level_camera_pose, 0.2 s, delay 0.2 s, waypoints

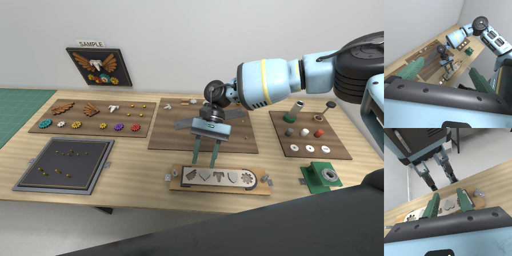R 34 418 210, -23 56 -79, -96 -1 27, 42. L -117 6 206, 66 64 41, 53 0 -85, 110. Base. Head -11 51. Camera 535, 0 78 63, 100 0 0
R508605302477556421404499527042 L471502302566564541553500415110 B500500500 E500500

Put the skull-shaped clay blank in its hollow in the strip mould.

R495606308457557430412493548042 L471502302565564541553500415110
